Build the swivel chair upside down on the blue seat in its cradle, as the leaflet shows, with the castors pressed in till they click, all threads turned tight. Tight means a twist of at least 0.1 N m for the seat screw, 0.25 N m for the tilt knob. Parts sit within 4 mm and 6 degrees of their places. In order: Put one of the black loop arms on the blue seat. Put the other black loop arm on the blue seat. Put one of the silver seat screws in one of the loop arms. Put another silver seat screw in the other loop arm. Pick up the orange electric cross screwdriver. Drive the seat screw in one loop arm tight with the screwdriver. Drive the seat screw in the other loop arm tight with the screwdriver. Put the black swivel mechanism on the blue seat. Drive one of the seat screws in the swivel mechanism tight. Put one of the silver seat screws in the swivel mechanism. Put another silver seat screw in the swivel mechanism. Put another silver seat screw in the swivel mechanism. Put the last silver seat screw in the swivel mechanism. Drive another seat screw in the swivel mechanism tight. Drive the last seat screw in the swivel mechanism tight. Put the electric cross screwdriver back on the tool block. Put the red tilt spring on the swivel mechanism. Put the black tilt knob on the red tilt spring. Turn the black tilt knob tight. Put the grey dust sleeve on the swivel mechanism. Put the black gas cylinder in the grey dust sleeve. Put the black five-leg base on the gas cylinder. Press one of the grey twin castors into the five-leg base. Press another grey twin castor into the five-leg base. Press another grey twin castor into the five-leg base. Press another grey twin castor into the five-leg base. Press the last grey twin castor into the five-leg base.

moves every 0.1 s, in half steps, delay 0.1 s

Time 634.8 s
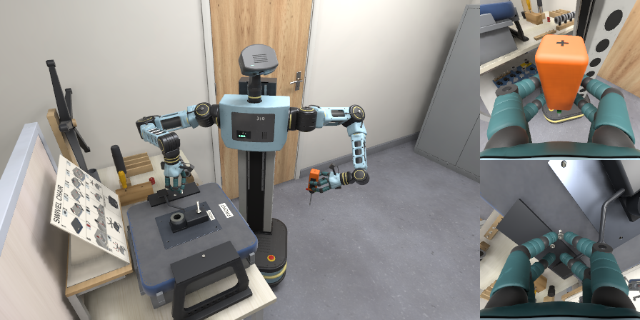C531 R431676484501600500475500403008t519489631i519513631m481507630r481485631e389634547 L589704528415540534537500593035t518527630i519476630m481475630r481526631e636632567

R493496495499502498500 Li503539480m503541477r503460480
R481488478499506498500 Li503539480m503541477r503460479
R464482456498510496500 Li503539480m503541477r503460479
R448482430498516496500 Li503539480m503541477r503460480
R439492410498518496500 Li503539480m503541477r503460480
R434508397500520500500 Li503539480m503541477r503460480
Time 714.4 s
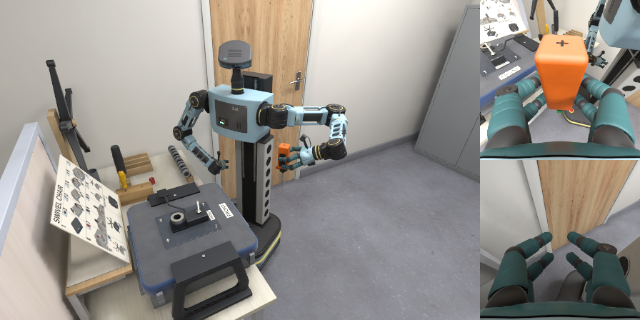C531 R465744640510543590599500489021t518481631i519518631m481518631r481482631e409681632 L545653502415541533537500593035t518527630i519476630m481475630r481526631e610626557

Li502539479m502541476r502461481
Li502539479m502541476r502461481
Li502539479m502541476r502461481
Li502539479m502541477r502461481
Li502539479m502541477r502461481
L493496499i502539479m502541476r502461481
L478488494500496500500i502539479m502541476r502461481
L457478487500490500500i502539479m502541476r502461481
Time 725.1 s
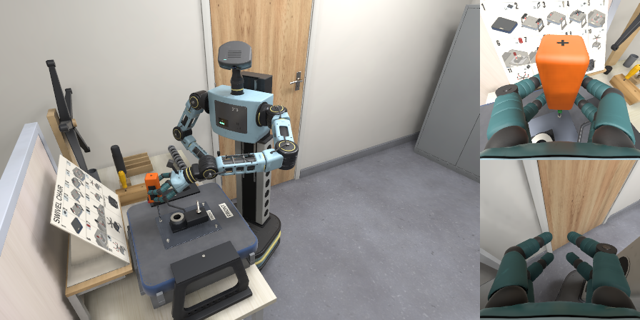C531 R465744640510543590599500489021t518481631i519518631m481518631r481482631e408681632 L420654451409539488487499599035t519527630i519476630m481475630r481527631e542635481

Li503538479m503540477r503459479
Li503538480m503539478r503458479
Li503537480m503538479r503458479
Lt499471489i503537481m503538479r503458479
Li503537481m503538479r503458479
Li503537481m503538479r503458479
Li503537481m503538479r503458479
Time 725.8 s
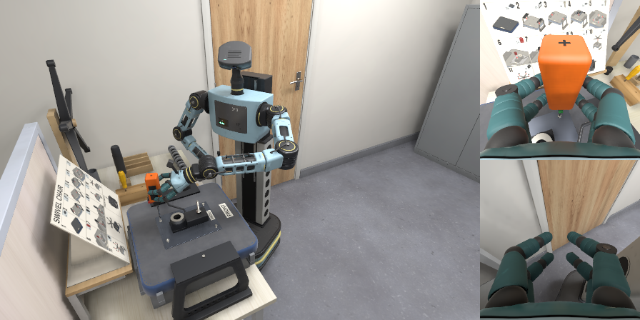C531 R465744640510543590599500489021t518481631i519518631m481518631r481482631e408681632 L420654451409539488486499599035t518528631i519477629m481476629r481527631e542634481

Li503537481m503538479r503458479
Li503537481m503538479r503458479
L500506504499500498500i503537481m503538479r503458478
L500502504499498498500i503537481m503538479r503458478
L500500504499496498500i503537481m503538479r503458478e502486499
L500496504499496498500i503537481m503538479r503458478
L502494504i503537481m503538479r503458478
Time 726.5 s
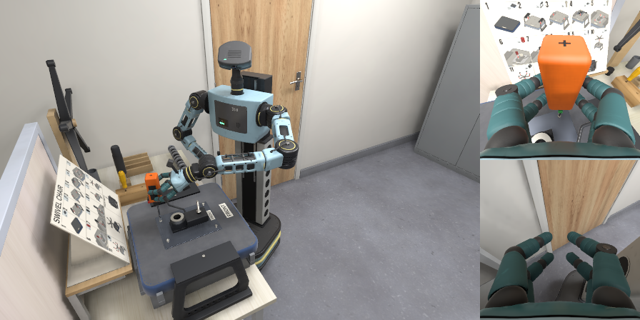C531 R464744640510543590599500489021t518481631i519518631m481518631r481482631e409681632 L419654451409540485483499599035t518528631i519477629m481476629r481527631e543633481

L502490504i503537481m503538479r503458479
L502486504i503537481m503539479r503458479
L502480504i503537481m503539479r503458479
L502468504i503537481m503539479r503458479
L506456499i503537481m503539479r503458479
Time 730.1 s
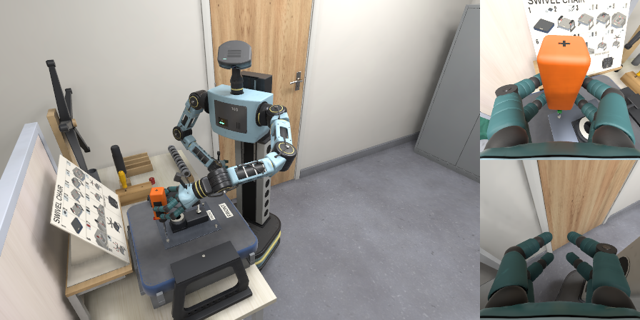C531 R465744640510543590599500489021t518481631i519518631m481518631r481482631e409681632 L433651425409540489487499599035t518528630i519476629m481475629r481527631e540636482

L502510504i503537481m503539479r503459478
L502510504i503537481m503539479r503459478
L502508504i503537481m503539479r503459478
L501508502i503537481m503539479r503459478
Li503537482m503539479r503459478
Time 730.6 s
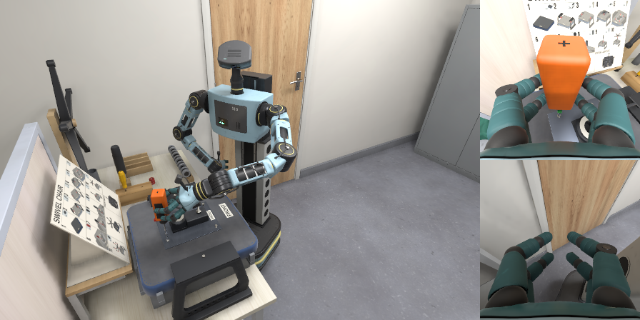C531 R465744640510543590599500489021t518481631i519518631m481518631r481482631e409681632 L433652425409540489487499599035t518527630i519476629m481475630r481526631e540637482

L500508500i503537482m503539479r503459478
L500510500i503537482m503539479r503459478
Li503537481m503539479r503459478
Li503537481m503539479r503459478
L501510502i503537481m503539479r503459478
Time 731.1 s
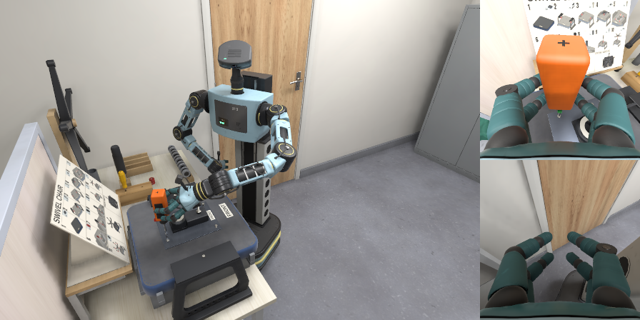C531 R465744640510543590599500489021t518481631i519518631m481518631r481482631e409681632 L433652425409539489487499599035t518527630i519476629m481475630r481526631e539638482

L501512502i503537481m503539479r503459478
Li503537481m503539479r503459478
Li503537481m503539479r503459478
L500512500i503537481m503539479r503459478
Li503537481m503539479r503459478e496496497
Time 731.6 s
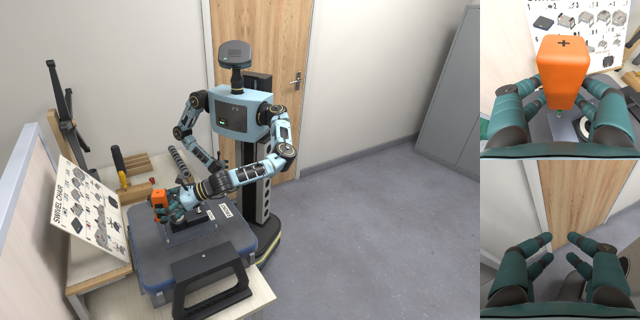C531 R465744640510543590599500489021t518481631i519518631m481518631r481482631e409681632 L433653425409539489487499599035t518527630i519476629m481475630r481526631e540638482

Li503537481m503539479r503459478
Li503537481m503539479r503459478
L500512500i503537481m503539479r503459478
Li503537481m503539479r503459478
Li503537481m503539479r503459478
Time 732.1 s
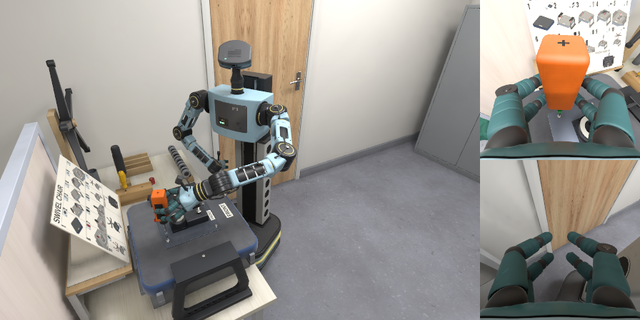C531 R465744640510543590599500489021t518481631i519518631m481518631r481482631e409681632 L433653425409539489487499599035t518527630i519476629m481475630r481526631e540637482

L501512502i503537481m503539479r503459478
Li503537481m503539479r503459478
L501512502i503537481m503539479r503459478
Li503537481m503539479r503459478
L500512500i503537481m503539479r503459478
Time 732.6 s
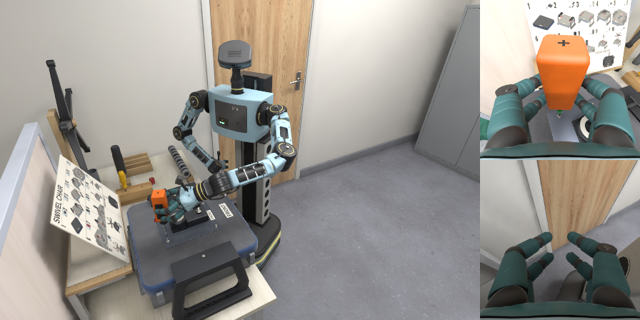C531 R465744640510543590599500489021t518481631i519518631m481518631r481482631e409681632 L433653425409539489487499599035t518527630i519476629m481475630r481526631e540637482

Li503537481m503539479r503459478
Li503537481m503539479r503459477
L501512502i503537481m503539479r503459477
Li503537481m503539479r503459477
L501512502i503537481m503539479r503459478
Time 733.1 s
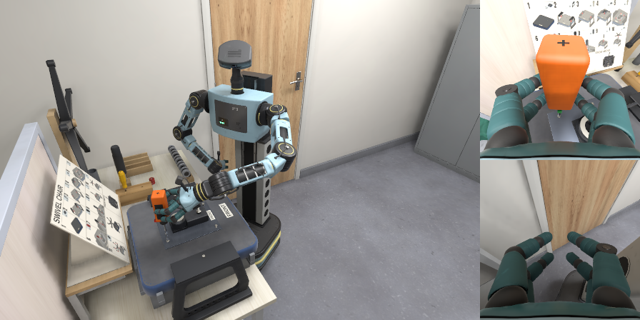C531 R465744640510543590599500489021t518481631i519518631m481518631r481482631e409681632 L433653425409539489487499599035t518527630i519476629m481475630r481526631e540637482

Li503537481m503539479r503459478
Li503537481m503539479r503459478
Li503537482m503539479r503459478
Li503537481m503539479r503459478
Li503537481m503539479r503459478
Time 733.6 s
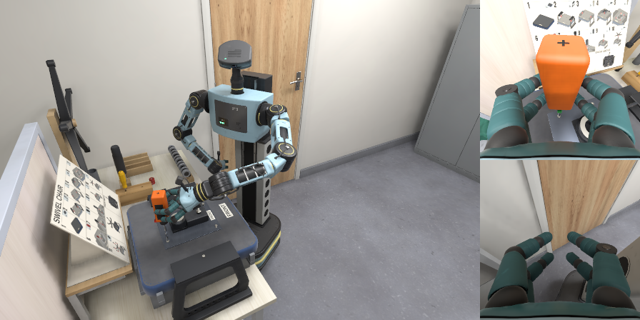C531 R465744640510543590599500489021t518481631i519518631m481518631r481482631e409681632 L433654425409539489487499599035t518527630i519476629m481475630r481526631e540637482

Li503537481m503540479r503459478
Li503537481m503539479r503459478
Li503537481m503539479r503459477
Li503537481m503539479r503459477
Li503537481m503539479r503459477
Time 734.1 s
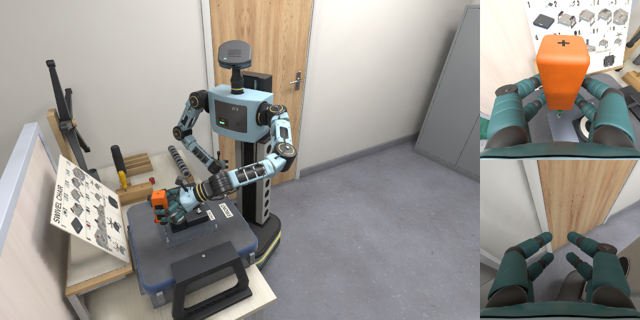C531 R465744640510543590599500489021t518481631i519518631m481518631r481482631e409681632 L433654425409539488487499599035t518527630i519476629m481475630r481526631e540637482

L501508502501502497500i503537481m503539479r503459477
Li503537481m503539479r503459477
Li503538481m503539479r503458477
Li503537481m503539479r503458477
Li503537482m503539480r503458478
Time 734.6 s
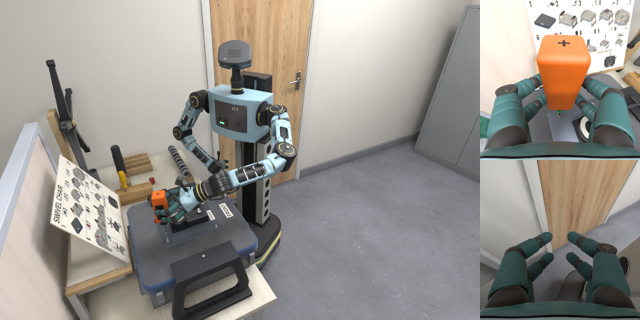C531 R465744640510543590599500489021t518481631i519518631m481518631r481482631e409681632 L433654425409540487485498599035t518527630i519476629m481475629r481527631e540637482

Li503537482m503539480r503458478
Li503537481m503539479r503458477
Li503537481m503539479r503458477
Li503537482m503539480r503458477
Li503537482m503539480r503458477
L499506503499502498500i503537482m503539480r503458477
L500502504499498498500i503537482m503539480r503458477
L500500504499496498500i503537482m503539480r503458477
L500498504500496500500i503537482m503539480r503458477
L500494504500498500500i503537481m503539479r503458477
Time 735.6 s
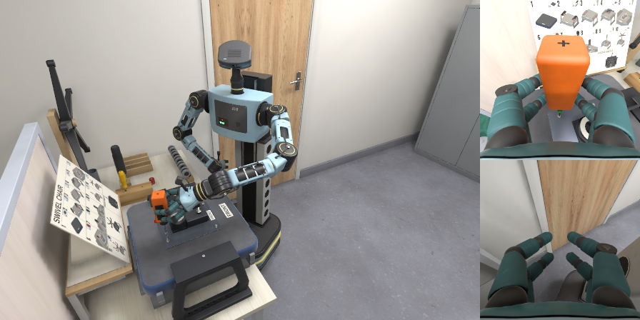C531 R464744640510543590599500489021t518481631i519518631m481518631r481482631e409681632 L433654425410540485483499599035t518527630i519476630m481475630r481526631e541637482

L502492504i503537481m503539479r503459477
L502488504499500498500i503537481m503539479r503459477
L502484504i503537481m503539479r503459477
L502474504i503537481m503539479r503459477
L505464504i503537481m503539479r503459477
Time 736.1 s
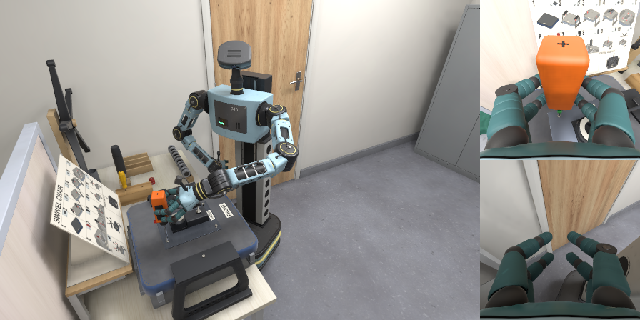C531 R464744640510543590599500489021t518481631i519518631m481518631r481482631e409681632 L432652425410540484482498598035t518527630i519476630m481475630r481526631e542636482

L514462508500502500500i503538481m503540479r503459477
L527470512501504502500i503538481m503540479r503459477
L554478520501506502500i503538481m503540479r503459477
L581488531501508502500i503538481m503540479r503459478
L607492542501508502500i503538481m503540479r503459478e608502518
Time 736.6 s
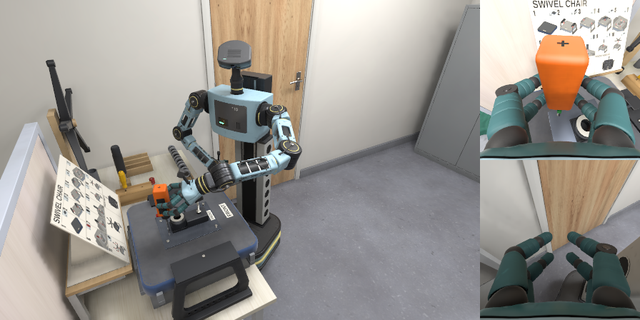C531 R464744640510543590599500489021t518481631i519518631m481518631r481482631e409681632 L438647427409540486484498599035t518527630i519476630m481475630r481526631e550635482

L621496550501508502500i503538481m503540479r503459478e624496530
L626496554t500472489i503538481m503540479r503459478
L622496556502506499500i503538481m503540479r503459478
L608496552i503538481m503540479r503459478
L592500548501506497500i503538481m503540479r503459478
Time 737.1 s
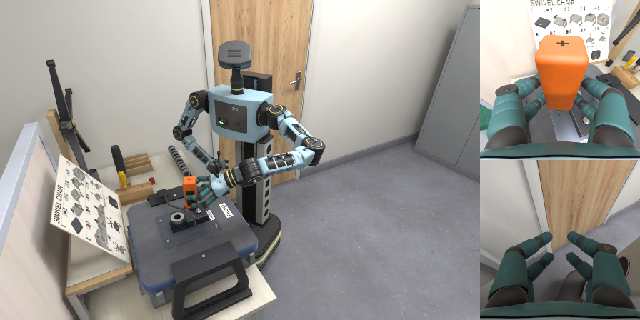C531 R465744640510543590599500489021t518481631i519518631m481518631r481482631e409681632 L464646438409539489487498599035t518527630i519476630m481475630r481526631e575633490

L568504536i503538481m503540479r503459478
L546508525i503538481m503540479r503459478
L525506516502502499500i503538481m503540479r503459478
Li503538481m503540479r503459478
Li503538481m503540479r503459478
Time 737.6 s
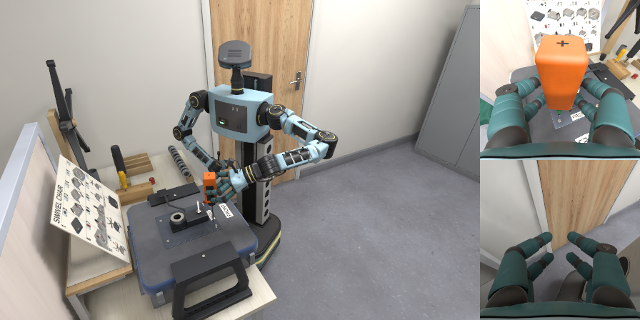C531 R465744640510543590599500489021t518481631i519518631m481518631r481482631e409681632 L474647442409540491489498599035t518527630i519476630m481475630r481526631e583631495

L502498504i503538481m503540479r503459478
Li503538481m503540479r503459478
Li503538481m503540479r503459478
Li503538481m503540479r503459478
Li503538481m503540479r503459478
Li503538481m503540479r503459478
Li503538481m503540479r503459478
Li503538481m503540479r503459478
Li503538481m503540479r503459478
Li503538481m503540479r503459478
Li503538481m503540479r503459478
Li503538481m503540479r503459478
Li503538481m503540479r503459478
L502502504i503538481m503540479r503459478
L505506502i503538481m503540479r503459478
L508512502i503538481m503540479r503459478
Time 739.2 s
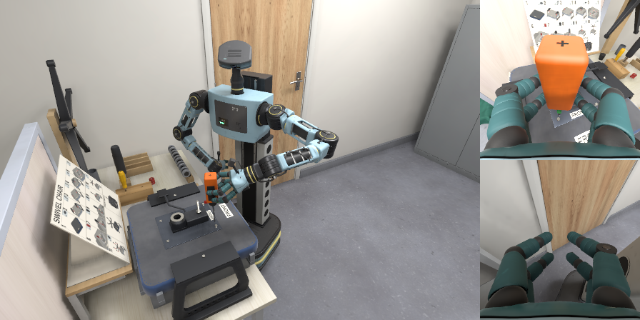C531 R465744640510543590599500489021t518481631i519518631m481518631r481482631e409681632 L474648442409540491489497599035t518527630i519476630m481475630r481526631e584631496

L508512502i503538481m503540479r503459478
L506512503i503538481m502540479r503459478
L504510503i503538481m502540479r503459478
L501510502i503538481m502540479r503459478
L501508502i503538481m502540479r503459478
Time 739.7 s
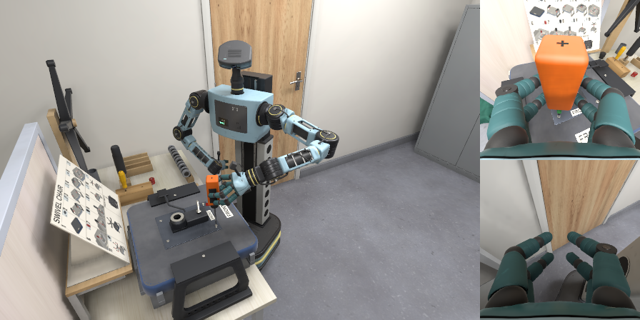C531 R465744640510543590599500489021t518481631i519518631m481518631r481482631e409681632 L475651442409540491489497599035t518527630i519476630m481475630r481526631e584631496

L499508503i503538481m502540479r502459478
L500508504i503538481m502540479r502459478
L500508504i503538481m502540479r502459478
Li503538481m502540479r502459478
L501508502i503538481m502540478r502460478
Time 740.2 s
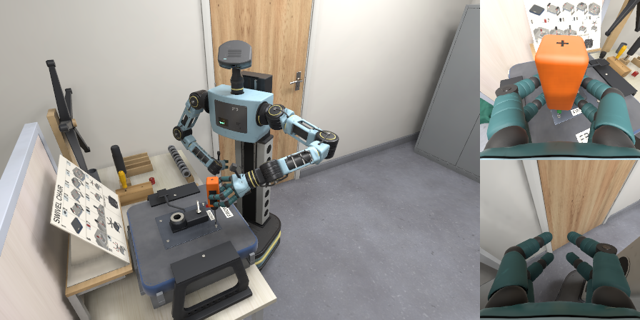C531 R465744640510543590599500489021t518481631i519518631m481518631r481482631e409681632 L475652442409540491489498599035t518527630i519476630m481474630r481526631e584632496

Li502538481m502540478r502460478
Li502538481m502540479r502459478
L501508502i502538481m502540479r502460478
L501510502i502538481m502540478r502460478
Li502538481m502540478r502460478
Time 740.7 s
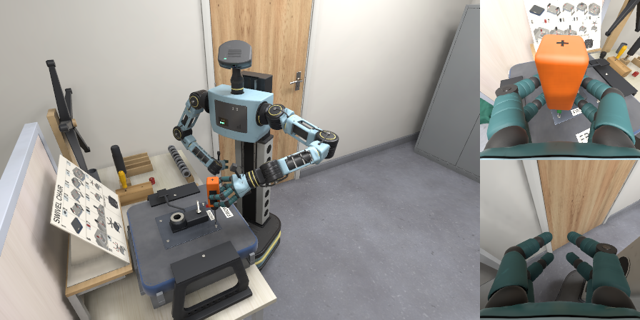C531 R465744640510543590599500489021t518481631i519518631m481518631r481482631e409681632 L475653442409539491489498599035t518527630i519476630m481475630r481526631e584632496

Li502538481m502540478r502460478
L499510503i502538481m502540479r502460478
Li502538480m502540478r502460478
Li502538481m502540478r502460478
L501510502i502538481m502540478r502460478
